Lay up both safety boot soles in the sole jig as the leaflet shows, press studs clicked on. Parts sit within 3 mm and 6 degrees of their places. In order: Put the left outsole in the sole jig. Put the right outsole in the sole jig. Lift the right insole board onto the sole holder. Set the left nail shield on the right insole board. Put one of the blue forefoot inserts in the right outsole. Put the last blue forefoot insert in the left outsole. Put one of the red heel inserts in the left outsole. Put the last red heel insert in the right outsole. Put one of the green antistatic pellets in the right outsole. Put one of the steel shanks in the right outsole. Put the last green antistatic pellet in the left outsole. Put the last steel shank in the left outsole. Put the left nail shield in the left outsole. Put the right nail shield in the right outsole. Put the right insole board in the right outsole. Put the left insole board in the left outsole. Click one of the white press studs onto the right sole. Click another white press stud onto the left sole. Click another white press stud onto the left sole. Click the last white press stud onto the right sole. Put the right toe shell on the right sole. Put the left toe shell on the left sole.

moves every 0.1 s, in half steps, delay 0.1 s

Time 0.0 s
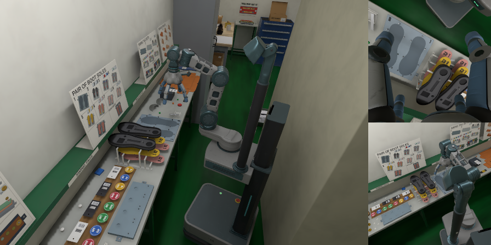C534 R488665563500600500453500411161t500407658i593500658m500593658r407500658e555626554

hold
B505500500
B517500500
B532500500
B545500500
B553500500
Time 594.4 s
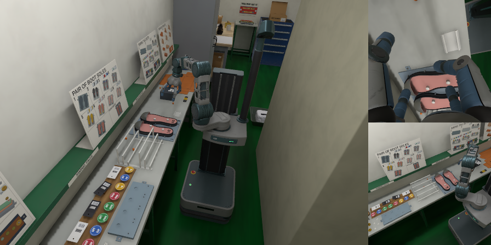C534 R484706647483598504526508404151t500407657i558500664m500577662r418500660e530629583

Ri525500494m500512497
Rm500507498
hold
hold
Ri502500499
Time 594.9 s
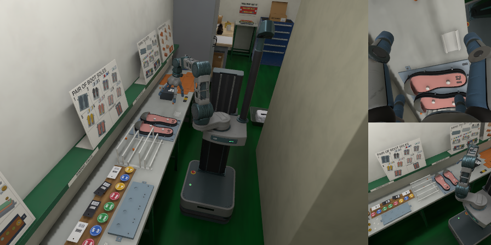C534 R484706647483598504526508404161t500406657i592500658m500593657r407500658e530629583

hold
hold
hold
hold
hold
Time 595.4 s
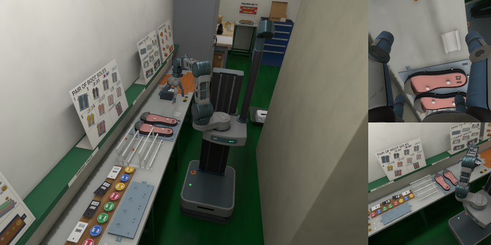C534 R484706647483598504526508404161t500406657i594500657m500594657r407500658e530629583

hold
hold
hold
hold
hold
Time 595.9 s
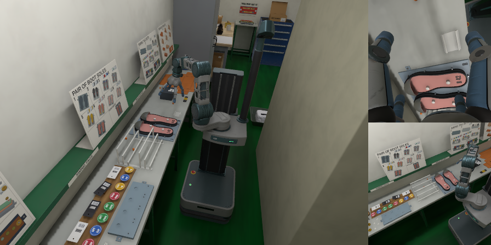C534 R484706647483598504526508404161t500406657i594500657m500594657r407500658e530629583

done
